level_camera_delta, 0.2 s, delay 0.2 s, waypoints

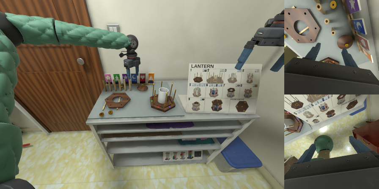R 431 125 349, 0 100 0, 99 0 -16, 110. L -65 291 636, 1 100 0, 66 0 75, 70. Base. Camera 446, 0 59 81, 100 0 0

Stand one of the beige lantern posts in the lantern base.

R500500501 L465518524500493501500 B499500500
